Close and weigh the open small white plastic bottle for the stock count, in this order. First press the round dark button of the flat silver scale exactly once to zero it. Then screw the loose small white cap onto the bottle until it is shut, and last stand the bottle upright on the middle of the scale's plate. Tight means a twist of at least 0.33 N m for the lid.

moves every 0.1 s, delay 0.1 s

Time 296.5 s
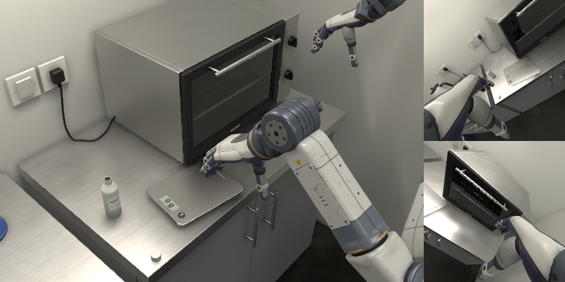C538 R578645526500600500425500566096t515488623i521606624m504606625r487607622l472604602e646600578 L512655418500600500575500434096t515512623i521394624m504394625r487393622l472396602e577656356

hold
B500500494
B500500479
B500500463
B500500456
B500500461
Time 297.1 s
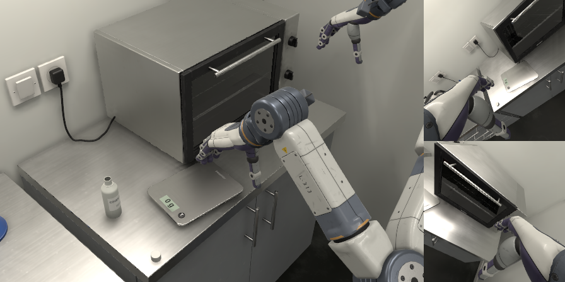C538 R583645533500600500430500572096t515488623i521606624m504606625r487607622l472604602e653600579 L510655429500600500570500428096t515512623i521394624m504394625r487393622l472396602e571656362

B500500475
hold
hold
hold
hold
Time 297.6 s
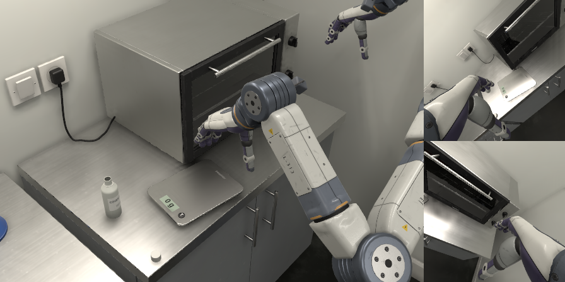C538 R588645538500600500435500576096t515488623i521606624m504606625r487607622l472604602e663600579 L508655439500600500565500424096t515512623i521394624m504394625r487393622l472396602e564656370

hold
hold
R500502500 L500503500
R500507499e500507500 L500508499e500507500
R500513499e500513500 L500513499e499513500
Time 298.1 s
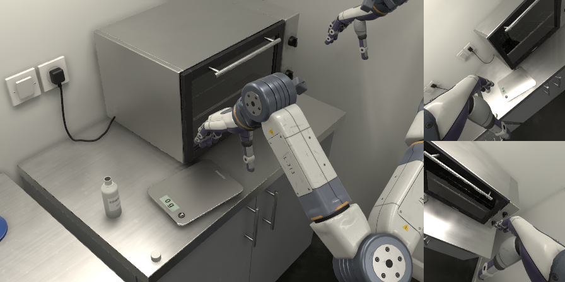C538 R588645538500600500435500576096t515488623i521606624m504606625r487607622l472604602e662600579 L508656439500600500565500424096t515512623i521394624m504394625r487393622l472396602e564656370

R500518500e500518500 L500517500e499518500
R499520501e500521500 L499520501e500520500
R500525500e499524501 L500525500e501523500
R500527500e499524501 L500527500e502525500
R500524500e500522500 L500524500e501523500
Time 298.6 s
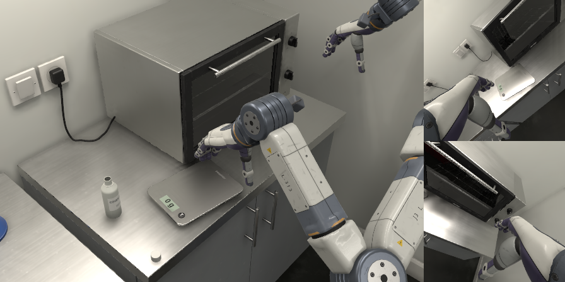C538 R588656538500600500435500576096t515488623i521606624m504606625r487607622l472604602e662610580 L508667439500600500565500424096t515512623i521394624m504394625r487393622l472396602e565666370

R500522500e500522500 L500523500e500522500
R500523500e500523500 L500523500e500522500
R500521500e500522500 L500521500e500521500
R500521500e500521500 L500521500e500521500
R500520500e500521500 L500520499e500521500
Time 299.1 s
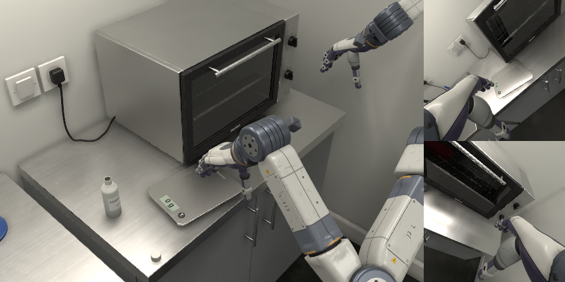C538 R588668538500600500435500576096t515488623i521606624m504606625r487607622l472604602e662621580 L508679439500600500565500424096t515512623i521394624m504394625r487393622l472396602e565678369

R500521500e500521500 L500521500e500521500
R500521500e500521500 L500520500e500521500
R500522500e500521500 L500522500e500521500
R500520500e500521500 L500521500e500521500
R500521500e500521500 L500521500e500521500
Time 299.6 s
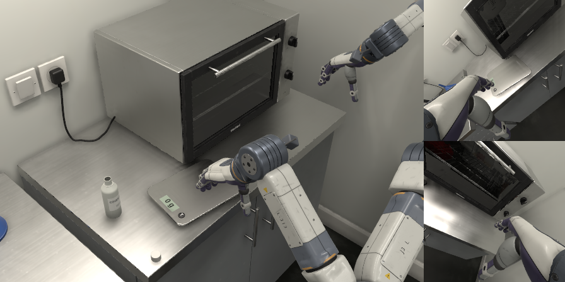C538 R588679538500600500435500576096t515488623i521606624m504606625r487607622l472604602e662632580 L508690439500600500565500424096t515512623i521394624m504394625r487393622l472396602e565689369

R500520500e500520500 L500519500e499520500
R500520500e500520500 L500520500e499520500
R500521500e500521500 L500521500e500521500
R500522500e500522500 L500522500e500522500
R500522500e500522500 L500522500e500522500
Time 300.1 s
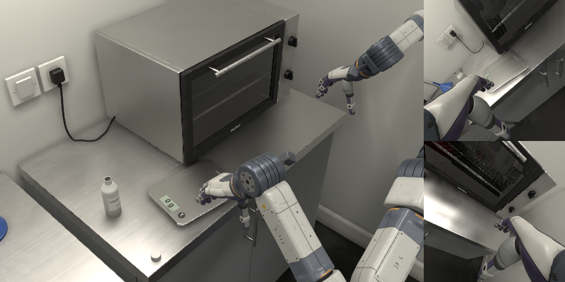C538 R588690538500600500435500576096t515488623i521606624m504606625r487607622l472604602e662643580 L508701439500600500565500424096t515512623i521394624m504394625r487393622l472396602e565700369

R500522500e500522500 L500522500e500522500
R500521500e500521500 L500521500e500521500
R500519500e500520500 L500519500e499520500
R500515500e501518499 L500516500e497519501
R500510500e501513499 L500510500e497513501
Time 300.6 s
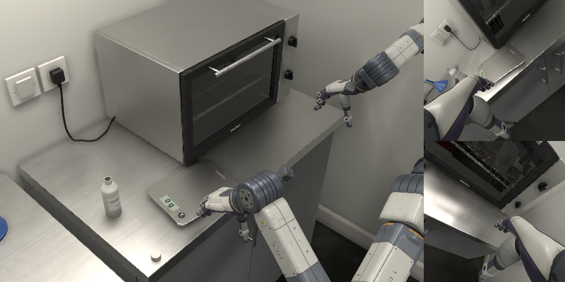C538 R588701538500600500435500576096t515488623i521606624m504606625r487607622l472604602e662655580 L508711439500600500565500424096t515512623i521394624m504394625r487393622l472396602e565711369

hold
hold
hold
hold
hold
L500501500
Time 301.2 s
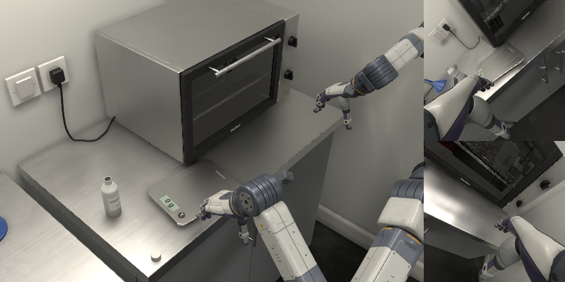C538 R588703538500600500435500576096t515488623i521606624m504606625r487607622l472604602e662658579 L508713439500600500565500424096t515512623i521394624m504394625r487393622l472396602e564714370

hold
Li499500500m500513500r500505501
Li496500500m500539491r500528499l501515506
Li495500500m501555468r501559478l505546502
Li496500500m502544454r502557452l507562477
Lm502520462r503531449l505544453
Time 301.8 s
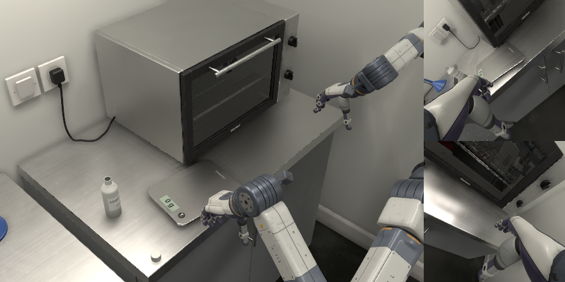C538 R588703538500600500435500576096t515488623i521606624m504606625r487607622l472604602e662658579 L508713439500600500565500424077t515512623i517395624m505446603r487444609l475432608e564714370

Ll502515461
Ll500499480
Lr501500498l501499495
R497498498499500501500t500509501i500491501m500491500r500491500l500493504 L497498502499499499500t500491501i499514501l501500497
R490491493496500505500t500512501i500488501m500488500r500488500l500491505 L490493505496498496500t500488501i499517501r500499499
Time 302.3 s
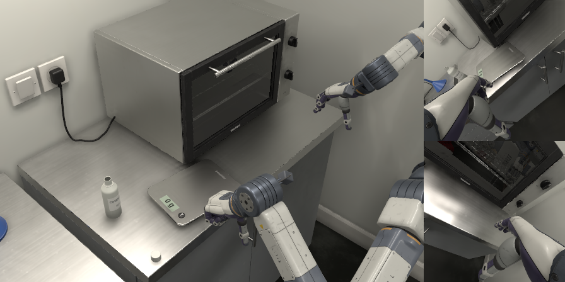C538 R588703538500600500435500576096t515488623i521605624m504606625r487606622l472604602e662658579 L508713439500600500565500424071t515512623i516396624m506456575r490460567l479461561e564714370

R483484488494499508500t500514501i500487500m500488500r500489500l501491504 L483488509493497493500t500486501i500514501
R478479484492499511500t500504500i500499500m500499500r500494500 L477484512490495490500t500488500i500513500
R475477482490499512500t500517501i500492501m500495500r500494500l500495502 L474482514489494489500t500487500i500513500
R474476481489499513500t500503500i500496500m500495500 L474481515489494489500t500488500i500510500
R473475481490500513500i500497500 L474481514489494489500t500490500
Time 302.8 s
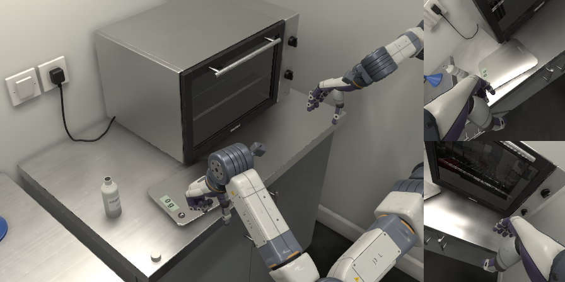C538 R577693530484598486434499575067t515509625i521589626m504592625r488591622l472592608e659658578 L499706444516598486569478431036t515490624i515422625m506456575r490460566l479461559e552696375

R473476481490500513500t500508499i500497500m500497500e489500494 L474481513489495489500t500492500i501509499m500500499
R473476480490499513500t500498500i500501500m500499500e490500494 L473483513489495489500t500501500i500501500
R474476481490499513500 L473487514489494489500t500494499i500506499
R475477482490499512500 L477498513490495491500t500499500i500496500
R477480484491499511500 L486516508494497495500
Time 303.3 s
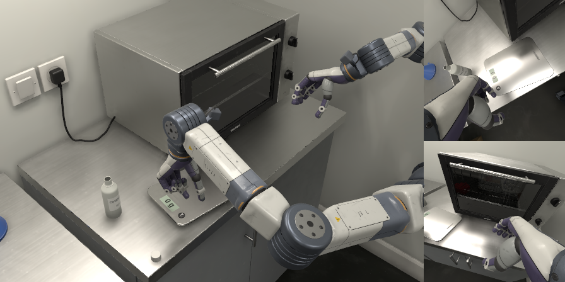C538 R563680519463588469433498574067t515507625i521588626m504589625r488589622l472590609e654659575 L486697450538587470568451445023t515481624i515429625m507456574r490460566l479461559e539668394

R481483486492500510500 L493529502497498498500
R485486487494500508500 L497529499
R489491491496500506500 L500520500
R495496496 L501510501
R499499500499500501500
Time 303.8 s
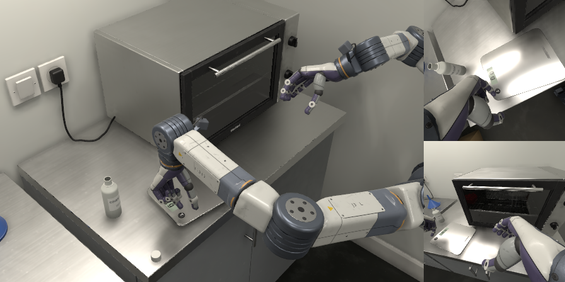C538 R554672512452578460433497574068t515505625i521589626m504589625r488589622l472590609e648661572 L483708452542585467568447449026t515481624i515425625m506456574r490460566l479461559e537667399

hold
L500500499
hold
R500500500
hold
L500502500
L500504501
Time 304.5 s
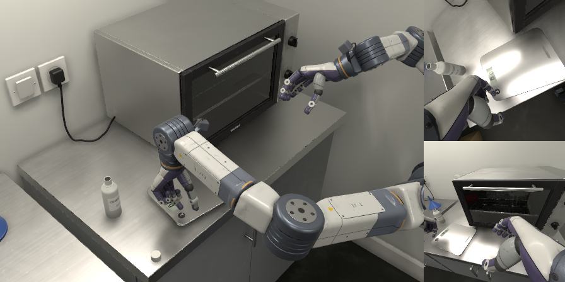C538 R554672512452577459433497574068t515505625i521589626m504589625r488589622l472590609e648661572 L483709452542585468568447449026t515481624i515425625m506456574r490460566l479461559e537667399

L500506501
L500506501501501499500
L500506500
L500506500500500500500
L500506500
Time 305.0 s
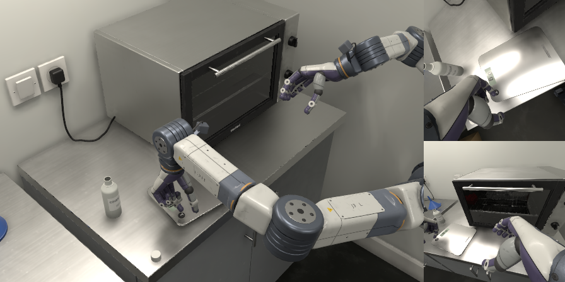C538 R554672512452577459433497574068t515505625i521589626m504589625r488589622l472590609e648661572 L483711452542585468567447448026t515481624i515425625m506456574r490460566l479461559e537668398

L500505500
L500504500
L500504500
L500504500
L500504500
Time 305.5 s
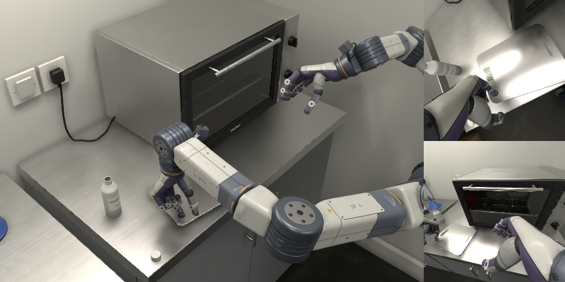C538 R554672512452577459433497574068t515505625i521589626m504589625r488589622l472590609e648661572 L483714452542585468567447448026t515481624i515425625m506456574r490460566l479461559e537669398

L500504500
L500505500
L500506500
L500500500i499498501
hold
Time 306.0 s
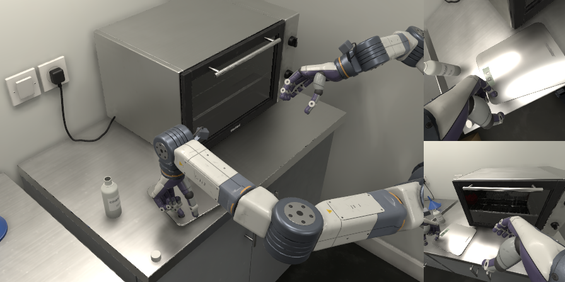C538 R554672512452577459433497574068t515505625i521589626m504589625r488589622l472590609e648661572 L483715452542585468567447448024t515481624i515427625m506456574r490460566l479461559e537669398

L500500499i499496501
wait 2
Li500496500
L500500499
L500489499
L499473499500499500500
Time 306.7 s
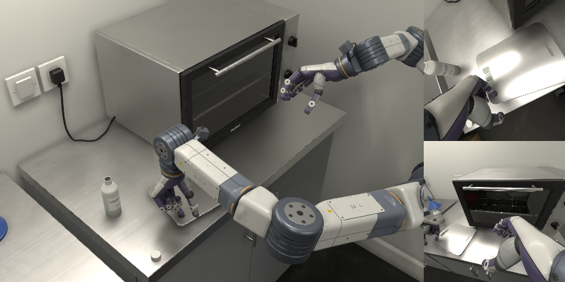C538 R554672512452577459433497574068t515505625i521589626m504589625r488589622l472590609e648661572 L483715452542585468567447448025t515482624i515426625m506456574r490460566l479461559e537669398

L492464500502495502500i499499500
L484466501504490505500i500502500
L485479500504491505500
L492491500
hold
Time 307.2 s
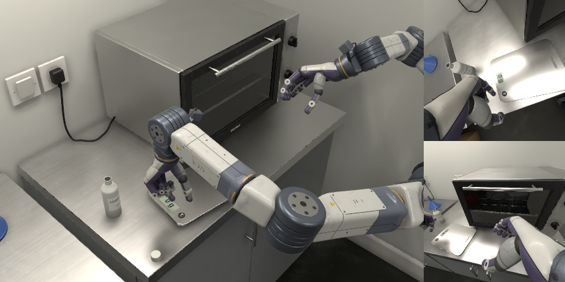C538 R554672512452577459433497574068t515505625i521589626m504589625r488589622l472590609e648661572 L478701452541588476575453453026t515482624i515424625m506456574r490460566l479461559e537664400

hold
L494496500502496502500
L486492500504491504500
L480488500505487506500
L478487500506486507500
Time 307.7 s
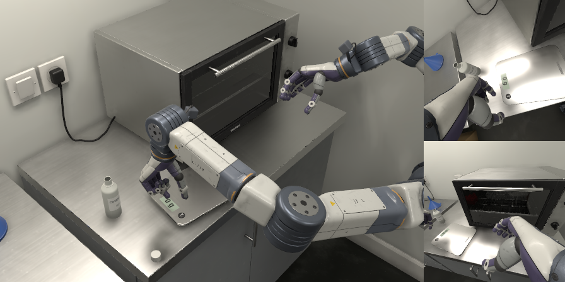C538 R554672512452577459433497574068t515505625i521589626m504589625r488589622l472590609e648661572 L475699452539590481579457457026t515482624i515424625m506456574r490460566l479461559e537664400

L477487500506486508500
L477487500506485508500
L477487500506485508500
L477486500507485508500
L477487500507485508500
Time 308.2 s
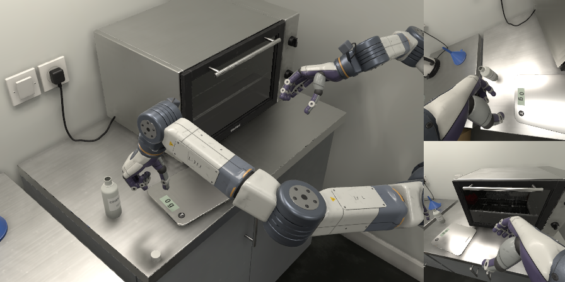C538 R554672512452577459433497574068t515505625i521589626m504589625r488589622l472590609e648661572 L463692453529596500593472476026t515482624i515424625m506456574r490460566l479461559e537661402

L477487500506485508500
L477487500506486508500
L478487500506486508500
L478487500506485508500
L478488501506485507500
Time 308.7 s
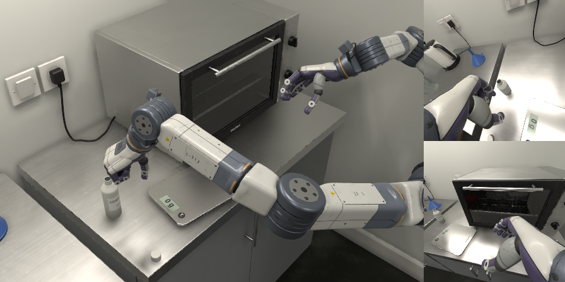C538 R554672512452577459433497574068t515505625i521589626m504589625r488589622l472590609e648661572 L450685453513598517599487499026t515482624i515424625m506456574r490460566l479461559e537659405

L478488501506485507500
L478490501506485508500
L480498503505488507500
L484509506504491505500
L489517507503494503500
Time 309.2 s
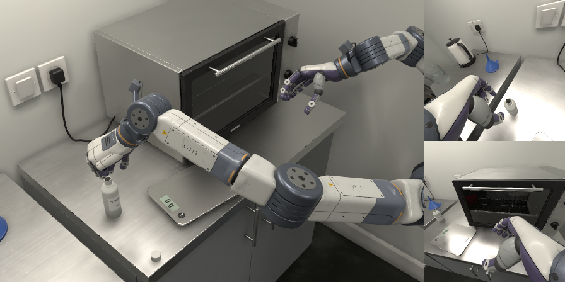C538 R554672512452577459433497574068t515505625i521589626m504589625r488589622l472590609e648661572 L438680454495596529597498524026t515482624i515424625m506456574r490460566l479461559e536657409

L495519507e497510499
L499512504
L500505501
hold
hold
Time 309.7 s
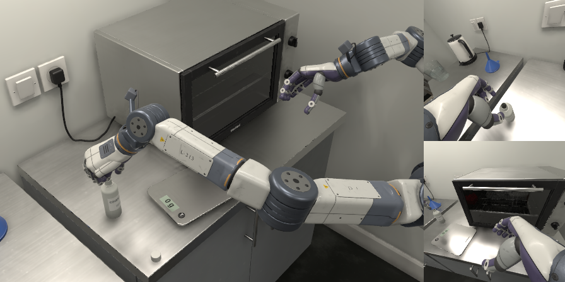C538 R554672512452577459433497574068t515505625i521589626m504589625r488589622l472590609e648661572 L435687457491595531596500529026t515482624i515424625m506456574r490460566l479461559e535660410

hold
L499508502t500495499i500505499
L498515504t501481496i502519496m500500498r500500498l500500498
L498519506499501500500t500493499i500506499m499500500r500501500l501500500
L498518506t501481495i502518495m500500498r500500498l500500499
L499516505500500500500t500508502i499492502m500500502r500500501l500500501
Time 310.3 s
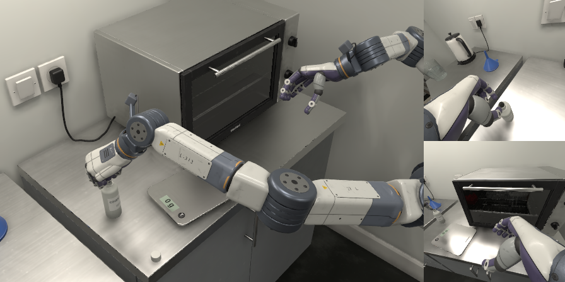C538 R554672512452577459433497574068t515505625i521589626m504589625r488589622l472590609e648661572 L435692458491595530596500528007t516469622i516437623m506456573r490460565l479461558e534662410

L499512504
L499509502t499514503i499487503m500500502
L499503501t499505501i499496501
hold
hold
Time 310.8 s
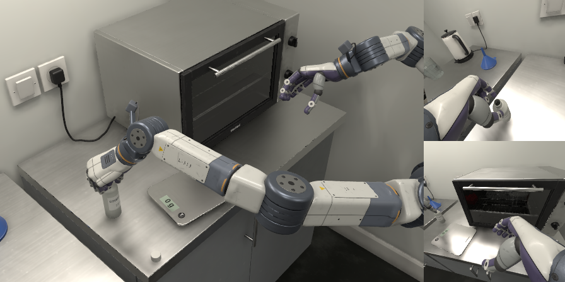C538 R554672512452577459433497574068t515505625i521589626m504589625r488589622l472590609e648661572 L434697460491595530596500528021t515478625i515428626m506457574r490460566l479461559e534663411

hold
hold
hold
hold
hold
Lt500493500i501512500
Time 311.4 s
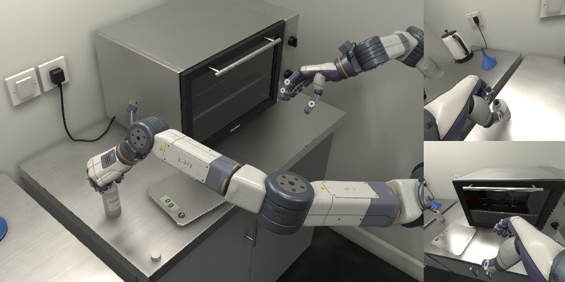C538 R554672512452577459433497574068t515505625i521589626m504589625r488589622l472590609e648661572 L434697460491595530596500528021t515478625i515428626m506457574r490460566l479461559e534663410

hold
Lt500493500i500508500
Lt500495500i500503500
Lt500495500
Lt500494498i501509497
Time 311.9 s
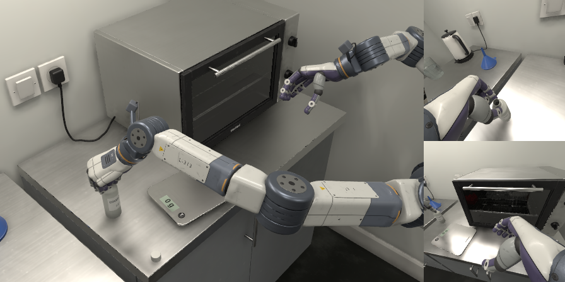C538 R554672512452577459433497574068t515505625i521589626m504589625r488589622l472590609e648661572 L434697460491595530596500528007t515470625i515439626m506457574r490460566l479461559e534663410

Lt501485495i503519493m500500497r500500498l500500498
Lt502484494r500500497l501500497
L500491500t502486496i503515495m500500497r500500497
L501476500t501488496i502513495m500500497r500500497l501499498
L511468505m500500497r500500497l501499498
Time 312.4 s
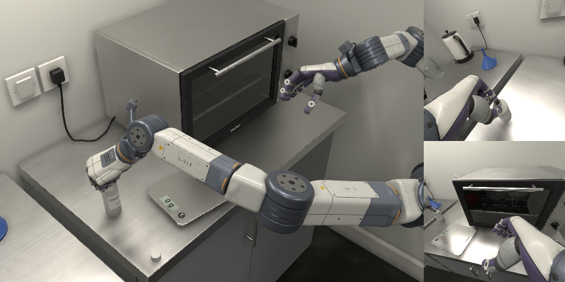C538 R554672512452577459433497574068t515505625i521589626m504589625r488589622l472590609e648661572 L434694460491595530596500528004t515469624i516442625m506456571r490460563l479461556e534663411

L528473511t501490497i501511496m500500497r500500497l500500498
L541484516t502488497m500500497r500500497l500500498
L548493518t502484495i502514495m500500497l500500498
L550499520t502483494i503515494m500500497r500499498l500499498e506507477
L550501521t502483495m500500497r500499498l500499498
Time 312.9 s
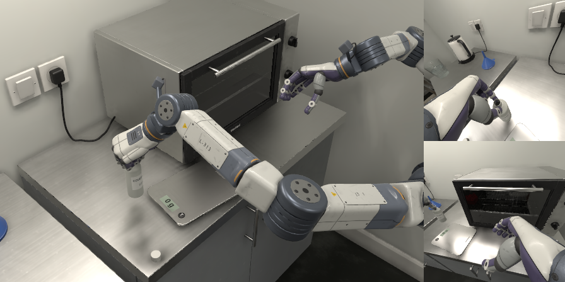C538 R554672512452577459433497574068t515505625i521589626m504589625r488589622l472590609e648661572 L452685467490595530596501529005t515469624i516442625m507456566r490460559l479460553e538659403

L551501522t502485495
L551501522t502484495m500499498r500499499l500499499
L551501521
L552501521
L551501521r499499499
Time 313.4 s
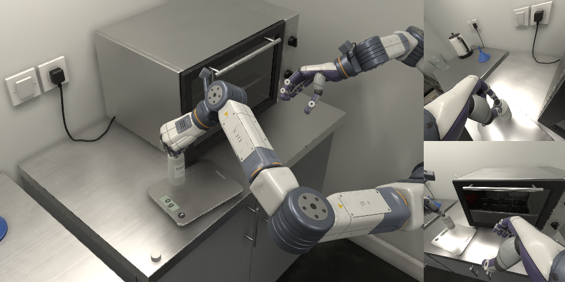C538 R554672512452577459433497574068t515505625i521589626m504589625r488589622l472590609e648661572 L478685478490595531596501529005t515469624i517442625m507455563r490459557l478458551e540661397

L551501521e500494505
L551502521
L551502522
L550501522
L550502521
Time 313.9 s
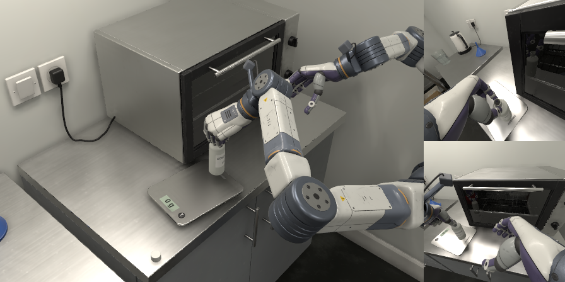C538 R554672512452577459433497574068t515505625i521589626m504589625r488589622l472590609e648661572 L504685490490595530596501529005t515469624i517442625m507455563r490458556l478458551e540656399

L542510517
L526522511e497498510
L512528505e495507505
L504525502
L501516500
